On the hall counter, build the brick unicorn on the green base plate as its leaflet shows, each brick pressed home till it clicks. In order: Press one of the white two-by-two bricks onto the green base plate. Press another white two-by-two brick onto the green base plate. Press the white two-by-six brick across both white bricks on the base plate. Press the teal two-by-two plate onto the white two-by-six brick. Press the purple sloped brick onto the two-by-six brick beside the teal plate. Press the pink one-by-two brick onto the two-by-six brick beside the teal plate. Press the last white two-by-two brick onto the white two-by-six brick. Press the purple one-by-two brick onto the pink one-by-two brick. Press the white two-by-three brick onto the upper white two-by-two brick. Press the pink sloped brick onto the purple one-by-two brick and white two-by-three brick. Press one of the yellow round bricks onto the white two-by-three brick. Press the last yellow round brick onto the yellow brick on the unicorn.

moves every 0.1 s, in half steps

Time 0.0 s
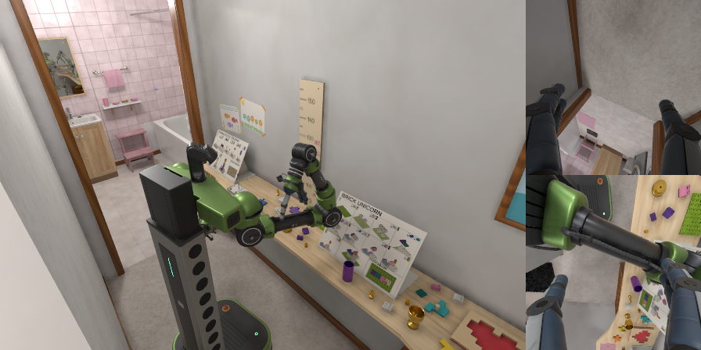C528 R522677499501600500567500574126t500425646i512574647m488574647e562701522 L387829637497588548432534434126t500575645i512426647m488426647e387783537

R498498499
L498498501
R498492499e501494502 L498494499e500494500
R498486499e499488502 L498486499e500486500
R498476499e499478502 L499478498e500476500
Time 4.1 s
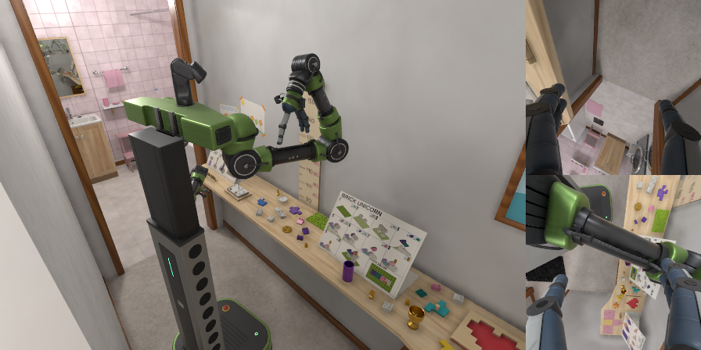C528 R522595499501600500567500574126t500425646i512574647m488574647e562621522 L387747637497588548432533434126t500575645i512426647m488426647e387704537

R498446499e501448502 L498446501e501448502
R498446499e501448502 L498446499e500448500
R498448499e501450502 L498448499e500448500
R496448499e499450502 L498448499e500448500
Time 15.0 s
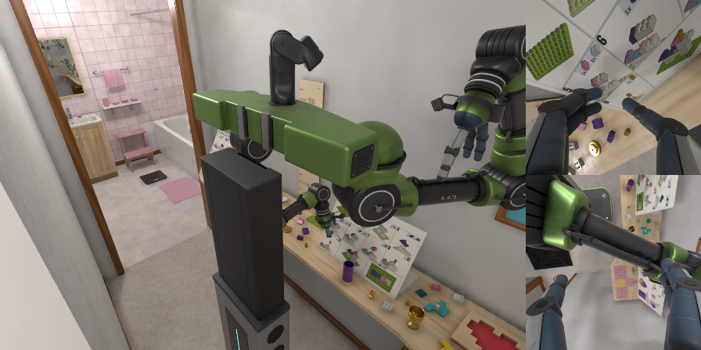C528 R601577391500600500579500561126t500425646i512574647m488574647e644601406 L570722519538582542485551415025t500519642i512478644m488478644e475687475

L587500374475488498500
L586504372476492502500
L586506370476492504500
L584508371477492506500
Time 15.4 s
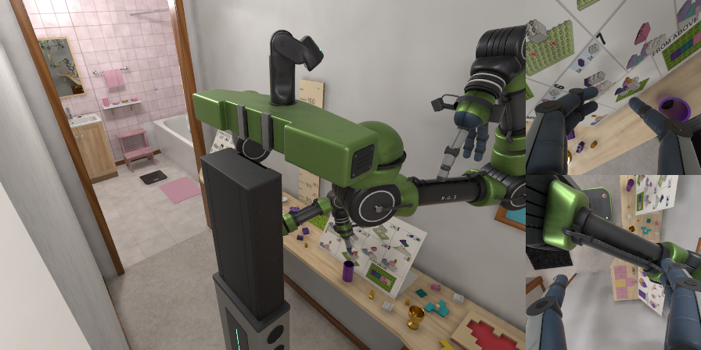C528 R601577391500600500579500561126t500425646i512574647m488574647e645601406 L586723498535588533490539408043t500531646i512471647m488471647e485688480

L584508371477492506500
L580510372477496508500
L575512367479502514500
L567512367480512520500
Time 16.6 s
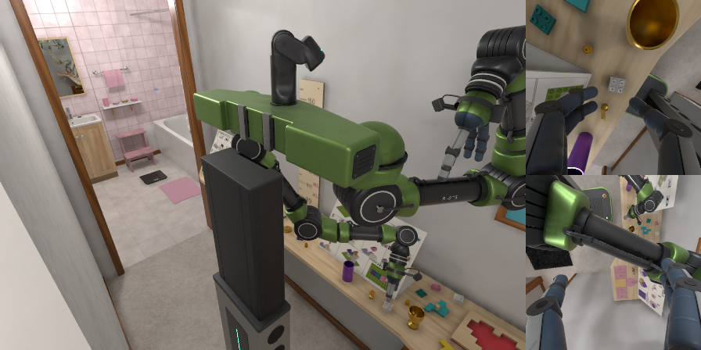C528 R601577391500600500579500561126t500425646i512574647m488574647e644601407 L608739441500600501446501416044t500531646i512470647m488470647e533674471

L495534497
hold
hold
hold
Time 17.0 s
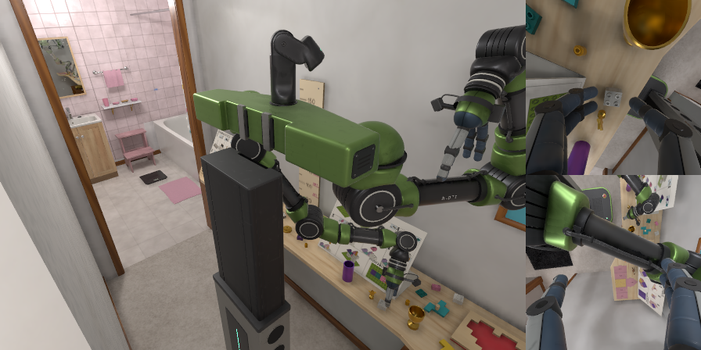C528 R601577391501600500579500561126t500425646i512574647m488574647e644601407 L608744441500600499446500416044t500531646i512470647m488470647e533673471

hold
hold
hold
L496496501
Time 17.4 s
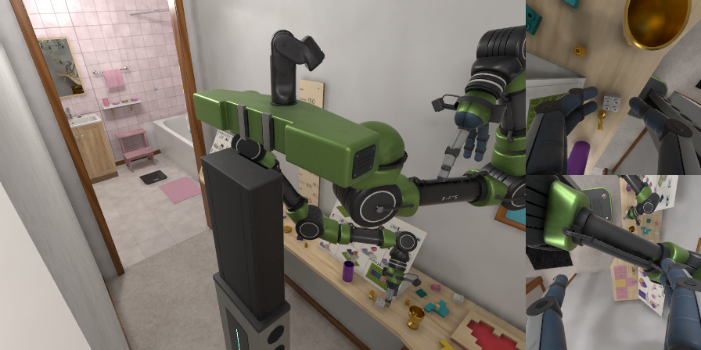C528 R601577391500600500579500561126t500425646i512574647m488574647e644601406 L608744441500600499446500416044t500531646i512470647m488470647e533673471

hold
hold
hold
L482504511500506500500
L468512521500510500500
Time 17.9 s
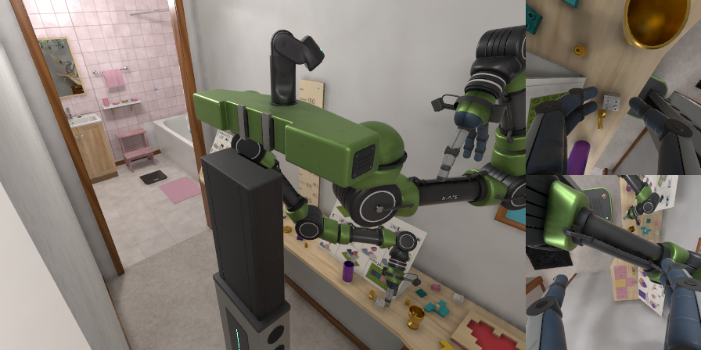C528 R601577391500600500579500561126t500425646i512574647m488574647e644601406 L608744441500600499445500416044t500531646i512470647m488470647e533674471

L461524525502510499500
L466532521502508499500
L477542514
L487548507
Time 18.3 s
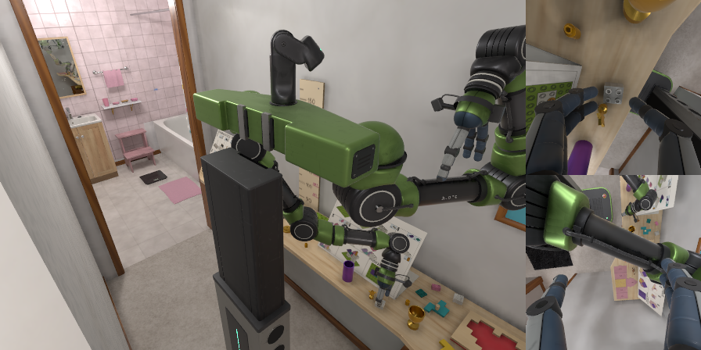C528 R601577391500600500579500561126t500425646i512574647m488574647e644601407 L602749445500600500441500419044t500531646i512470647m488470647e528676472

L494540502
L500524500
hold
L498502501
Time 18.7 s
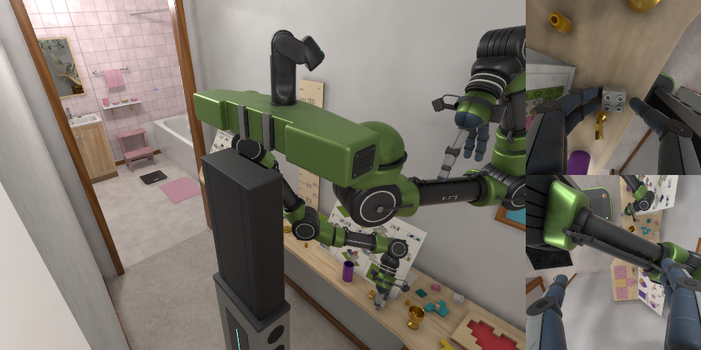C528 R601577391500600500579500561126t500425646i512574647m488574647e644601406 L602754445500600500441500419044t500531646i512470647m488470647e530676472

hold
Lt500496500i500504500m500504500
Lt500488500i500512500m500512500
Lt500488500i500512500m500512500
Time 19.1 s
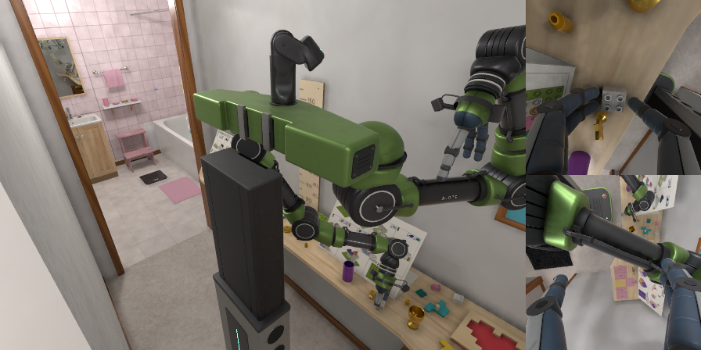C528 R601577391500600500579500561126t500425646i512574647m488574647e644601406 L602754445500600500441500419036t500527646i512474647m488474647e530676472

Lt500496499i500503499m500503499
Lt500488495i500509497m500509497
Lt500478490i500516494m500516494
Lt500474488i500521492m500521492
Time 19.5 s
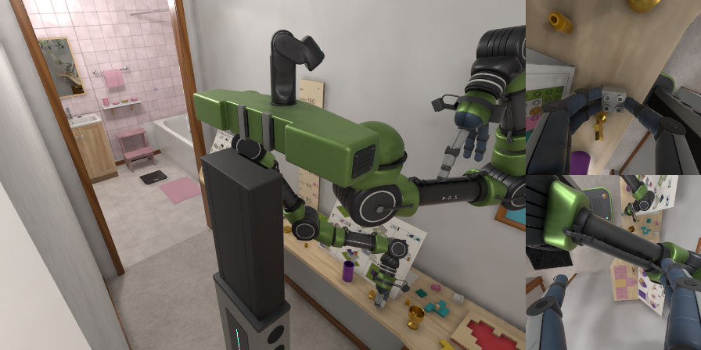C528 R601577391500600500579500561126t500425646i512574647m488574647e645601406 L602754445500600500441500419026t500521644i512478646m488478646e530676472

hold
Li500522492m500522492
hold
Lt500477490
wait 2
L496482501497500490500
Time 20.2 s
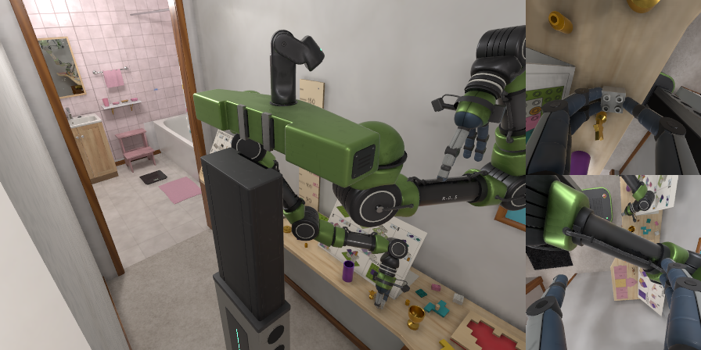C528 R601577391500600500579500561126t500425646i512574647m488574647e644601406 L602754445500600500441500419025t500521644i512478646m488478646e530676472

L494464502492500477500
L490440503487502460500
L485424506485504450500
L473412515489508449500
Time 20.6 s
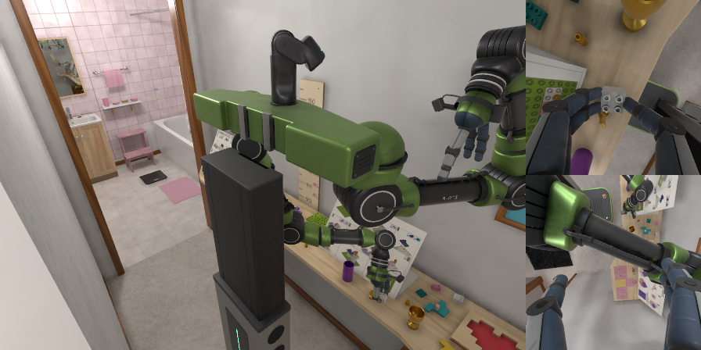C528 R601577391500600500579500561126t500425646i512574647m488574647e644601406 L601744445522597494441508420025t500521644i512478646m488478646e516682475

L460408527494514454500
L441414544502524460500
L428424558508532461500
L418436573515536461500
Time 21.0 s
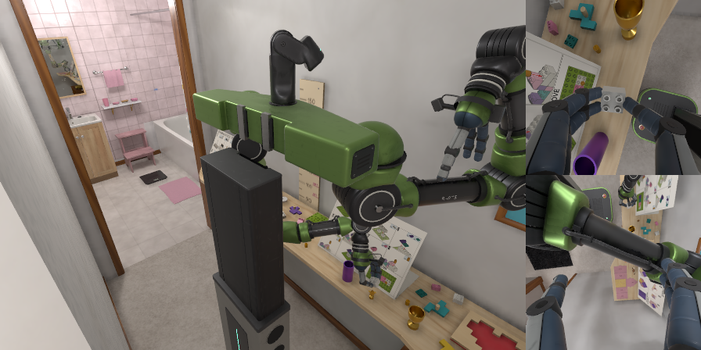C528 R601577391500600500579500561126t500425646i512574647m488574647e645601406 L592730453544589490434525429025t500521644i512478646m488478646e496687478

L415446584521538461500
L418454598532536463500
L427464610538534465500
L441474621548532471500
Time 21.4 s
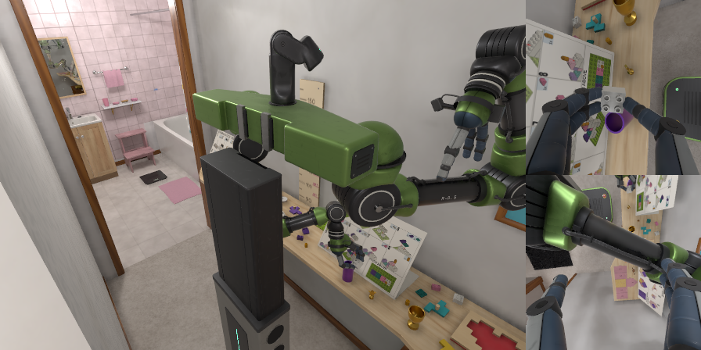C528 R601577391500600500579500561126t500425646i512574647m488574647e645601406 L580722469561579493429550450025t500521644i512478646m488478646e476687480

L451482629554530476500
L459488635559528487500
L462490638561524496500
L464490640561522505500
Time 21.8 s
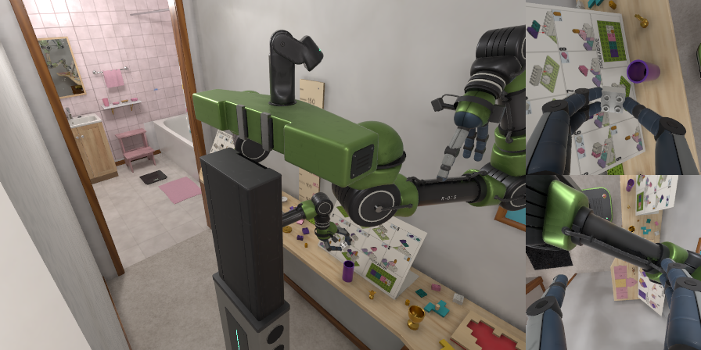C528 R601577391500600500579500561126t500425646i512574647m488574647e645601406 L573720492567574508428567482025t500521644i512478646m488478646e466686476

L464490640563522511500
L464490640559524520500
L465490642557526527500
L465490642550526534500
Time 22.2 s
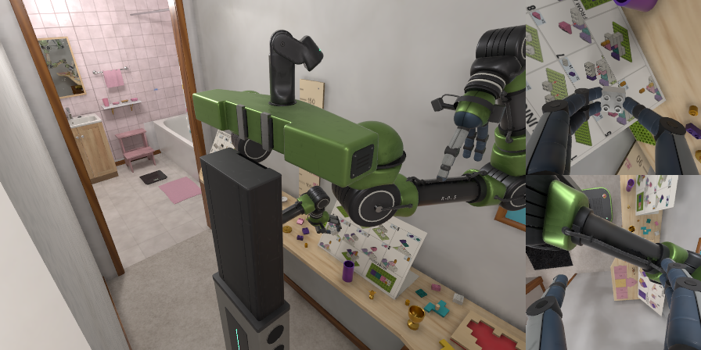C528 R601577391500600500579500561126t500425646i512574647m488574647e645601406 L567718516561576523421559515025t500521644i512478646m488478646e467686474

L465490642546526540500
L467490641536528544500
L469490642529532548500
L471498642519534549500
